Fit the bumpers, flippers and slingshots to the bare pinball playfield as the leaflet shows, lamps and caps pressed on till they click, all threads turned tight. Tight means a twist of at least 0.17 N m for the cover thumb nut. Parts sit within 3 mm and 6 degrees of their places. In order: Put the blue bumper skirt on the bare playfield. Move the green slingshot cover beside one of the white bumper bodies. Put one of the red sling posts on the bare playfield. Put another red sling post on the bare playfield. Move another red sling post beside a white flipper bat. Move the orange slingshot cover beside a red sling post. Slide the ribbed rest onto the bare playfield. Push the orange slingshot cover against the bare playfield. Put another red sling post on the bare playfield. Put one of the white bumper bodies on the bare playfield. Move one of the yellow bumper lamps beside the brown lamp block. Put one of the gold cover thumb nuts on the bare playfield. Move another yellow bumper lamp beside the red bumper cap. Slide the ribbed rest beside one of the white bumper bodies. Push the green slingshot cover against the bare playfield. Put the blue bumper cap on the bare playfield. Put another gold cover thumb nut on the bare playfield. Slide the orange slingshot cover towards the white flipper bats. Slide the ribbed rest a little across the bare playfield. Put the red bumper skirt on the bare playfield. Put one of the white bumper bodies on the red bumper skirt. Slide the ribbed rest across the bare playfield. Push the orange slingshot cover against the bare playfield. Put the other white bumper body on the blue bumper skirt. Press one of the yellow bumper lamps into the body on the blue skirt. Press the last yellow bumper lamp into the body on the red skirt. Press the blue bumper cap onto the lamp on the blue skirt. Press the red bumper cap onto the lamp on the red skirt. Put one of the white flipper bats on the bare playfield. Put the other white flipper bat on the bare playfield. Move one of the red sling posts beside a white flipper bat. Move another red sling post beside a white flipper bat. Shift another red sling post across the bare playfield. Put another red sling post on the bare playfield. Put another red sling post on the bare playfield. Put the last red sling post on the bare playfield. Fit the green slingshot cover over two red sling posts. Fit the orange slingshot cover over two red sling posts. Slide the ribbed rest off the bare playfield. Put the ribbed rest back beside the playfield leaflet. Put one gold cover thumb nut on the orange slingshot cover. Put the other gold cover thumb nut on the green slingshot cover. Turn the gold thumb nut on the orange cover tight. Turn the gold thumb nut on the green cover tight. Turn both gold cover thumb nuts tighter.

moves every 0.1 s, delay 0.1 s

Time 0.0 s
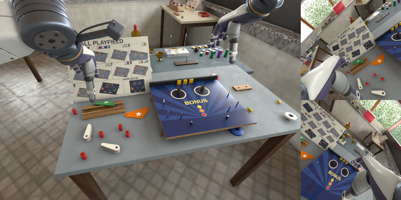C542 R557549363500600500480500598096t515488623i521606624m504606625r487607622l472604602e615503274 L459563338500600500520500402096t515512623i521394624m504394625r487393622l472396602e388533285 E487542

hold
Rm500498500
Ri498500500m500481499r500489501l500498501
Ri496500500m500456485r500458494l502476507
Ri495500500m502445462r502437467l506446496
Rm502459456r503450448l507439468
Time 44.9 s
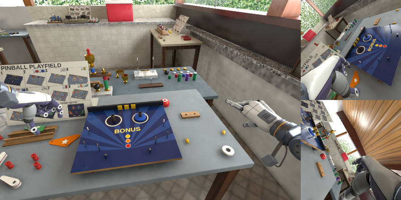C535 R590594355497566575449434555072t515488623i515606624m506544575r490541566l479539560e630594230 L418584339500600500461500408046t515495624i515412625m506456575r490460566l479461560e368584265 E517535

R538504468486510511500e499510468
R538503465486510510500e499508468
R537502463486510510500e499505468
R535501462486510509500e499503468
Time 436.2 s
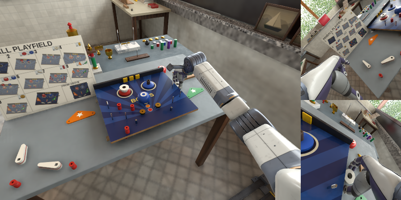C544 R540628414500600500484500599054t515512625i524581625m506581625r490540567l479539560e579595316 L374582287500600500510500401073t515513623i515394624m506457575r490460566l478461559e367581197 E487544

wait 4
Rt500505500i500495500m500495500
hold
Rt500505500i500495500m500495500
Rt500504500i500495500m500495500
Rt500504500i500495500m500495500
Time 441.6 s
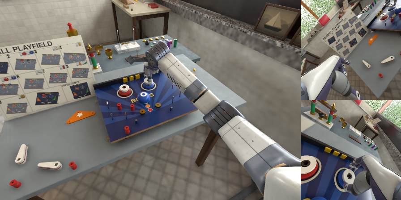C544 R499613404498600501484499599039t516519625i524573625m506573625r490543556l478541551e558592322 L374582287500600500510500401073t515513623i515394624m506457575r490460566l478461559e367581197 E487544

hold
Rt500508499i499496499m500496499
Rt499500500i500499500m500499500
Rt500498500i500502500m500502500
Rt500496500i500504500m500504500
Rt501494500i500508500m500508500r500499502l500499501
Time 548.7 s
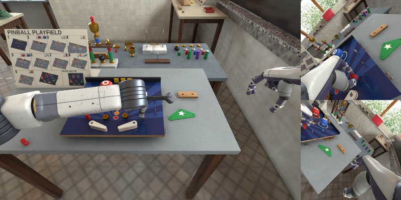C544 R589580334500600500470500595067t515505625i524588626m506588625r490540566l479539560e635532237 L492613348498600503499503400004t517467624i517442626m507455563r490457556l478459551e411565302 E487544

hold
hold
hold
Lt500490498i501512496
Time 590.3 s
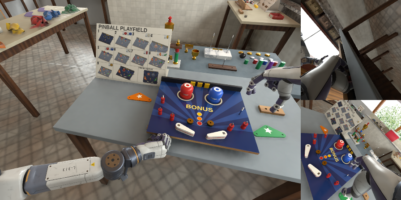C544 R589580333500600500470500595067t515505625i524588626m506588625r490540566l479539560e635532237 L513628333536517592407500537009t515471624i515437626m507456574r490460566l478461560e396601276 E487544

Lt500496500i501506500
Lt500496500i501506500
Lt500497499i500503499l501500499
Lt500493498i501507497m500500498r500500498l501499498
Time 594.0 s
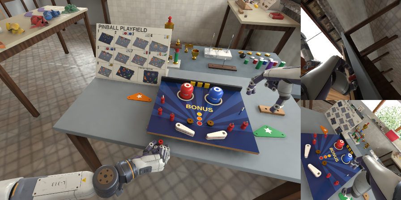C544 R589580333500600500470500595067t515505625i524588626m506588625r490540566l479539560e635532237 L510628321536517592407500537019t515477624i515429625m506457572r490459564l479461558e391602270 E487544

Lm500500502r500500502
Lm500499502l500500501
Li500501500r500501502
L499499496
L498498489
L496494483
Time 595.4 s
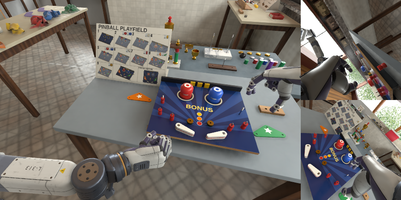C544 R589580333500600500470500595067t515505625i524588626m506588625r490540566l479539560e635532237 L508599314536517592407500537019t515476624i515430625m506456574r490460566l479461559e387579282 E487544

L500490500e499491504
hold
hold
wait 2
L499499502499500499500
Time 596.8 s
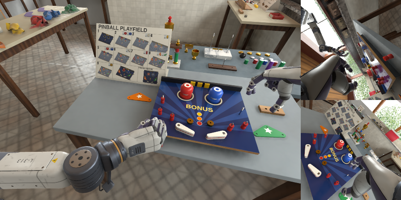C544 R589580333500600500470500595067t515505625i524588626m506588625r490540566l479539560e635532237 L502592323524524594403514521019t515476624i515430625m506456574r490460566l479461559e385583278 E487544

L477493521491487491500e495517484
L472494523490486490500e495519481
L467495524489484490500e495519480
L462497523488483489500e495520477
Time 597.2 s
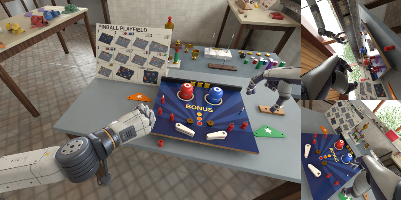C544 R589580333500600500470500595067t515505625i524588626m506588625r490540566l479539560e635532237 L489590333508537593404529497019t515476624i515430625m506456574r490460566l479461559e383590271 E487544

L457500522488482489500e494519475
L452503520487482488500e494519472
L448505518486482488500e494518471
L444507514486481488500e495517469
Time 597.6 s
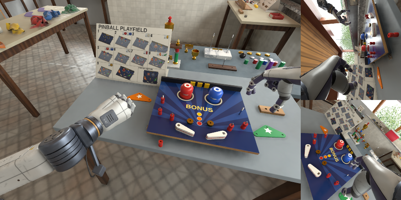C544 R589580333500600500470500595067t515505625i524588626m506588625r490540566l479539560e635532237 L472591339495551586413540472019t515476624i515430625m506456574r490460566l479461559e380597260 E487544

L441509511486480489500e494514468
L439511506485480489500e494512467
L437513501485481488500e495510466
L435514496485481488500e494509464
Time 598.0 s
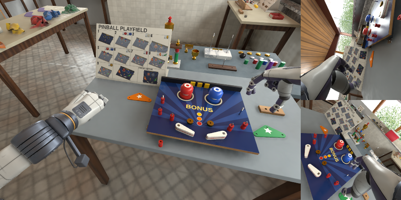C544 R589581333500600500470500595067t515505625i524588626m506588625r490540566l479539560e635531237 L445597342484571568433543439019t515476624i515430625m506456574r490460566l479461559e377602247 E487544

L434514491486480489500e494507463
L434512486486481490500e495503464
L437511482486482490500e495501464
L439509478487483490500e495498465
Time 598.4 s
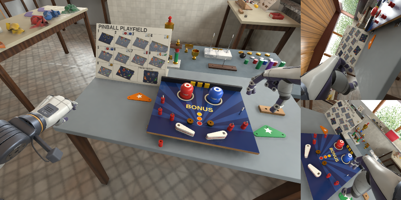C544 R589580333500600500470500595067t515505625i524588626m506588625r490540566l479539560e635532237 L422602337481584551454538420019t515476624i515430625m506456574r490460566l479461559e374603233 E487544

L442507474487483490500e495495466
L445504471488484491500e495493467
L449500469489485492500e495490469
L454497468490486493500e495488470
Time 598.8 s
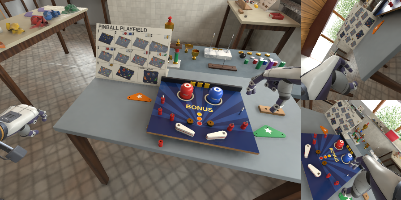C544 R589580333500600500470500595067t515505625i524588626m506588625r490540566l479539560e635532237 L400604325483593533477528407019t515476624i515430625m506456574r490460566l479461559e372600219 E487544

L458494467490487493500e494486472
L463492468491489493500e495484475
L468489469492490494500e495483477
L472486470492491495500e494480479
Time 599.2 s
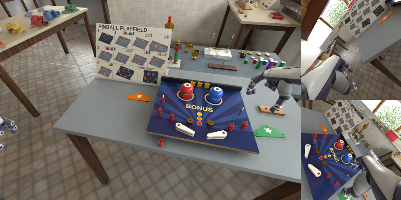C544 R589580333500600500470500595067t515505625i524588626m506588625r490540566l479539560e635532237 L385601312488597519495518402019t515476624i515430625m506456574r490460566l479461559e370595208 E487544

L476484471493492495500e495481481
L480482473494493496500e495481483
L484482476495495496500e496481485
L488482478495496496500e495481487
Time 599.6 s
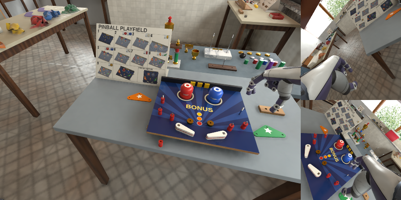C544 R589580333500600500470500595067t515505625i524588626m506588625r490540566l479539560e635532237 L377595301493599510505510401019t515476624i515430625m506456574r490460566l479461559e368588201 E487544

L491482480495497497500e496483489
L493482482496497497500e496483491
L495483484496498498500e497484492
L497485486497498498500e497485493
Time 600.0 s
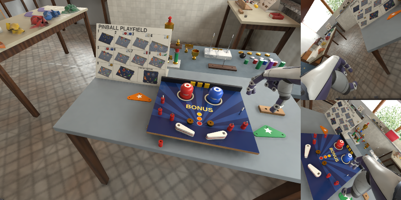C544 R589580333500600500470500595067t515505625i524588626m506588625r490540566l479539560e635532237 L374588294497600504509505401019t515476624i515430625m506456574r490460566l479461559e367582197 E487544

L498485489497499498500e497487495
L499488490e498489496
L500488492498500499500e498490497
L501491493e499492497
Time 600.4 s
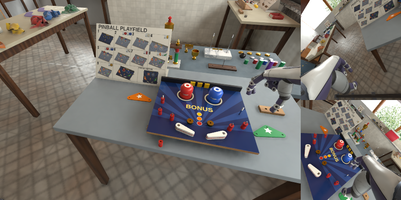C544 R589580333500600500470500595067t515505625i524588626m506588625r490540566l479539560e635532237 L374583290499600501510502401019t515476624i515430625m506456574r490460566l479461559e366577195 E487544

L501493495499500499500e499493498
L500495497499500499500
L500497498
hold
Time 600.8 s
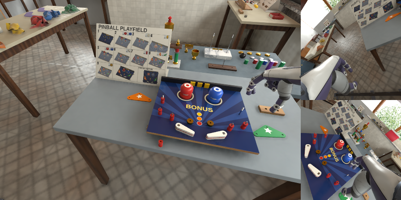C544 R589580333500600500470500595067t515505625i524588626m506588625r490540566l479539560e635532237 L374580288500600500510500401019t515476624i515430625m506456574r490460566l479461559e366575195 E487544

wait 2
Rt500499500i499502500m500497500
Rt500494500i497507500m499480493
Rt500488500i494513500m499464476
Rt500485499i494514499m500463459
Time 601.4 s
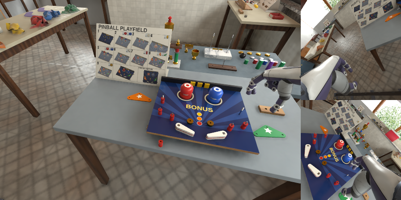C544 R589580333500600500470500595067t515499625i521596626m506566616r490540566l479539560e635532237 L374580288500600500510500401019t515476624i515430625m506456574r490460566l479461559e366576195 E487544

Rt500489498i494509497m500478459
Ri498504498m500492479
Ri498502499m501498493
Rm501499496
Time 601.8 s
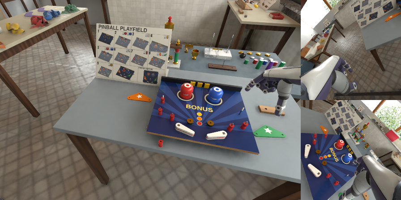C544 R589580333500600500470500595070t515489623i516605624m505544578r490540566l479539560e635532237 L374580288500600500510500401019t515476624i515430625m506456574r490460566l479461559e366576195 E487544

Rm501500496
hold
R498501500500499500500
R494503501499498500500
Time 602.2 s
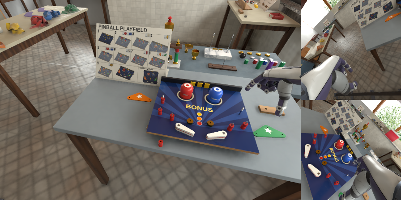C544 R589580333500600500470500595071t515488623i515605623m506544575r490540566l479539560e635532237 L374580288500600500510500401019t515476624i515430625m506456574r490460566l479461559e366576195 E487544

R487505502499495500500
R481508504498493501500e504513519
R475510504497491501500e505519525
R469511504497488501500e504523532
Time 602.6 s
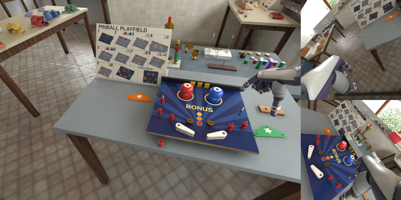C544 R582583335499600498461502592071t515488623i515605623m506544575r490540566l479539560e636536244 L374580288500600500510500401019t515476624i515430625m506456574r490460566l479461559e366575195 E487544

R462512503497486500500e503525537
R457512502498484500500e500528542
R453512501498483500500
R451510499498482501500
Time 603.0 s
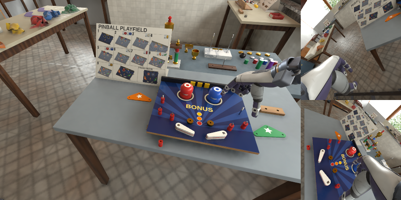C544 R566588336500600494443505582071t515488623i515605623m506544575r490540566l479539560e637547260 L374580288500600500510500401019t515476624i515430625m506456574r490460566l479461559e366575195 E487544

R447509497498481501500
R446507494499480501500
R447504493500480501500
R448502490501480501500
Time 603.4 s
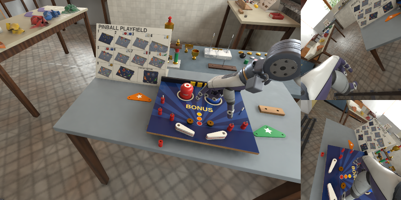C544 R545591334501600493423505564071t515488623i515605623m506544575r490540566l479539560e631560279 L374580288500600500510500401019t515476624i515430625m506456574r490460566l479461559e366575195 E487544

R450500488501481501500e470532546
R452499487502482500500e468532543
R456498486502484501500e466529538
R460496486503485501500e467523533
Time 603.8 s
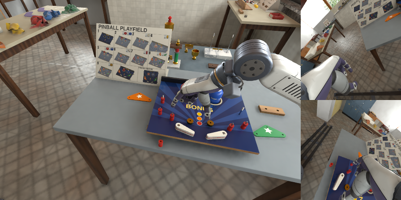C544 R526590329502600495410503544071t515488623i515605623m506544575r490540566l479539560e619572297 L374580288500600500510500401019t515476624i515430625m506456574r490460566l479461559e366575195 E487544

R465495486502487501500e469521528
R471494488502489501500e471516523
R476495489502491501500e475514518
R482496491502492501500e480510513 L500500500
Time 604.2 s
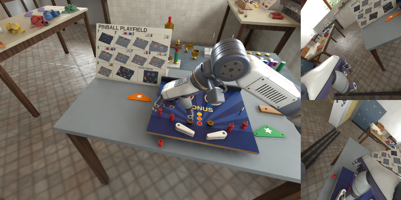C544 R515589325501600498405501530071t515488623i515605623m506544575r490540566l479539560e608579306 L374580288500600500510500401019t515476624i515430625m506456574r490460566l479461559e366575195 E487544

R487497493501494501500e486508509
R493499497
R497500499
hold
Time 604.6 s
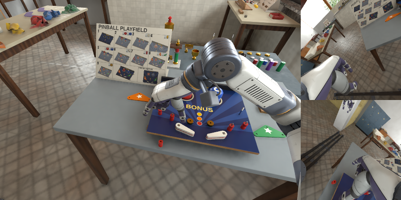C544 R510588323500600500403500524071t515488623i515605623m506544575r490540566l479539560e604581309 L374580288500600500510500401019t515476624i515430625m506456574r490460566l479461559e366575195 E487544

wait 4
R501500500
hold
hold
hold
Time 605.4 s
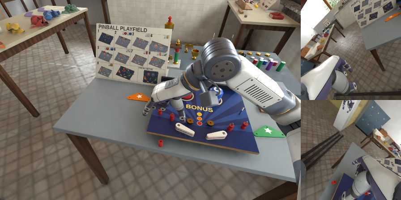C544 R511588323500600500403500524071t515488623i515605623m506544575r490540566l479539560e604581309 L374580288500600500510500401019t515476624i515430625m506456574r490460566l479461559e366575195 E487544

hold
R500506500501500500500t500504501i500496501
R500514500t500517502i500482502
R500529500i500482502
R500540500t500513500i500486500
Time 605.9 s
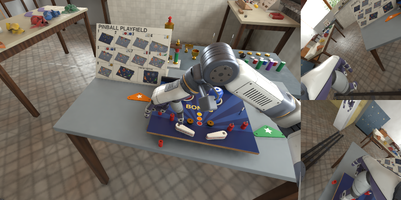C544 R511595323500600500403500524047t515503625i515588626m506544575r490540566l479539560e605583307 L374580288500600500510500401019t515476624i515430625m506456574r490460566l479461559e366575195 E487544

R500547500t500509500i500489500
R500547500t500511500i500488500
R500537500t500512500i500488500
R500525500t500510500i500488500
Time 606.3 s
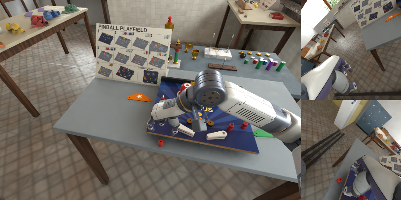C544 R510610323500600500403500524030t515514625i515576625m506544575r490540566l479539560e609590300 L374580288500600500510500401019t515476624i515430625m506456574r490460566l479461559e366575195 E487544

R500511500t500509500i500495500
Rt500505500i500498500
Rt501506499i501491499m500500499r500500499l500500499
R500500500t500504500i500497500m499500500r499500500l500501500
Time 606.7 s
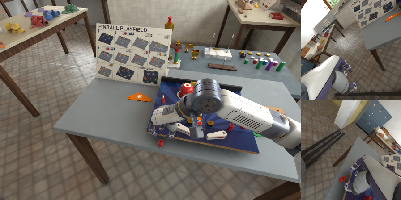C544 R510613323500600500403500524018t515523625i515569625m507544574r490540566l479539560e609591299 L374580288500600500510500401019t515476624i515430625m506456574r490460566l479461559e366575195 E487544

Rt501509498i501492498m500500499r500500499l500500499
R500504500t500501500i500503500m500500501r500500501l501500500
R500510500
R500519500i499504501l500500501
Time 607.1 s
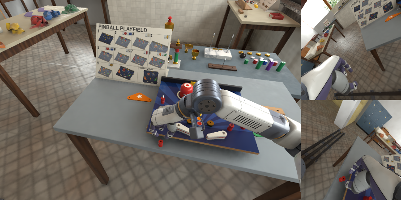C544 R510615323500600500403500524012t515527624i516566625m506543575r490540566l479539559e609591298 L374580288500600500510500401019t515476624i515430625m506456574r490460566l479461559e366575195 E487544

R499527501
R499529501
R500523501500500501500m500500499
R500514500
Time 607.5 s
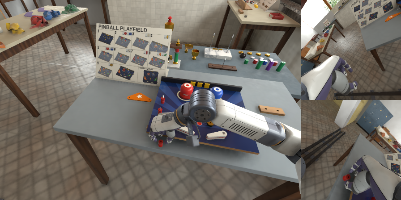C544 R510625324500600500403500524014t515526624i515568625m506544575r490540566l478539560e610595295 L374580288500600500510500401019t515476624i515430625m506456574r490460566l479461559e366575195 E487544

hold
R500501500
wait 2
Rt500505500i500495500
hold
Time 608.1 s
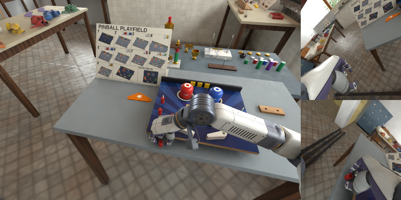C544 R510626324499600500403499524014t515526624i515567625m506544574r490540566l478539560e610595294 L374580288500600500510500401019t515476624i515430625m506456574r490460566l479461559e366575195 E487544

Ri500495500
Rt500504500i501495500
Ri501495500
Rt500504500i501495500
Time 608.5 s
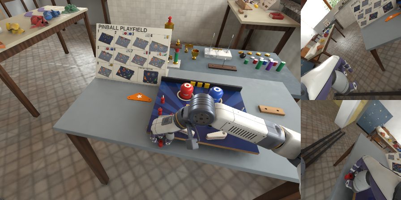C544 R510626324499600500403499524005t515532624i516561626m506543574r490540566l478539560e610595294 L374580288500600500510500401019t515476624i515430625m506456574r490460566l479461559e366575195 E487544

Rt500502499i500497499
Rt501508497i501492497m500500498r500500498l501500498
Rt501513496i502488495m500500497r500500497
Rt501514496i502487496m500500497r500500497l501500497
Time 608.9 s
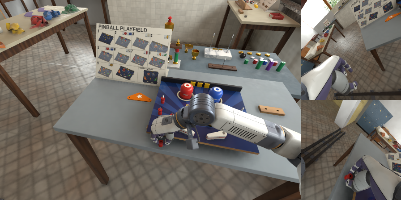C544 R510626324499600500403499524003t515532624i516559625m506544573r490540565l479539559e610595294 L374580288500600500510500401019t515476624i515430625m506456574r490460566l479461559e366575195 E487544

Ri502488496m500500497r500500497l501500497
Rm500500497r500500497
Rt502513496i502487495m500500497r500500497l501500498
Rm500500497r500500497l500500498
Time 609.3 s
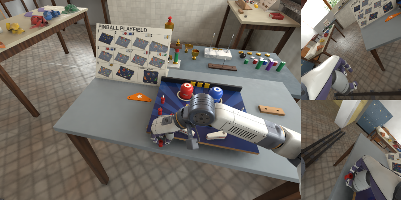C544 R510626324499600500403499524003t515533624i516559625m507544569r490540562l479539556e610595294 L374580288500600500510500401019t515476624i515430625m506456574r490460566l479461559e366575195 E487544

hold
Rm500500497r500501497l500500498
R500499500
R500497500m500500497l500501498
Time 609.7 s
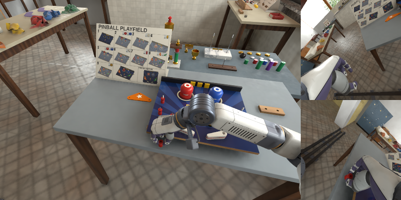C544 R510626324499600500403499524003t515533624i516559625m507544565r490540558l479539553e610595294 L374580288500600500510500401019t515476624i515430625m506456574r490460566l479461559e366575195 E487544

R500492500
R500485500t503513496m500501498r500501499l500501499
R500472500
R501457500
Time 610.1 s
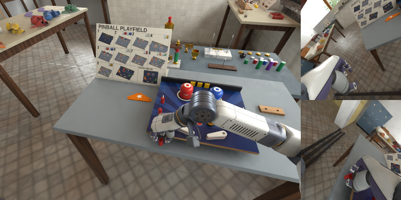C544 R510621324499600500403499524003t515533624i516559625m507545563r490541557l479540552e610593296 L374580288500600500510500401019t515476624i515430625m506456574r490460566l479461559e366575195 E487544

R506447502r499501499l500501499
R517446506
R531456511
R545471516
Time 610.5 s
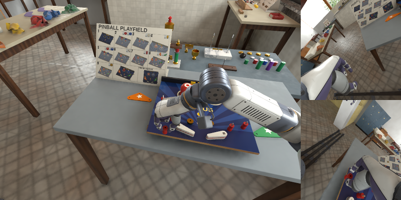C544 R516601326499600501403499524003t516533624i516559625m507545563r490542556l478541551e613584299 L374580288500600500510500401019t515476624i515430625m506456574r490460566l479461559e366575195 E487544

R554486519
R559495520
R558499520
R558500520
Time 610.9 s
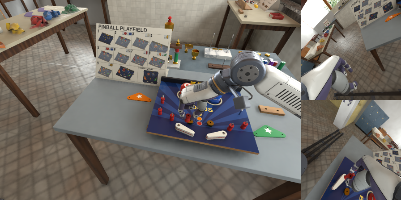C544 R541597334499600500403499524003t516533624i516559625m507545563r490542556l478541551e627573285 L374580288500600500510500401019t515476624i515430625m506456574r490460566l479461559e366576195 E487544

R557501521
R558501521
R559500521500500499500
R558500520
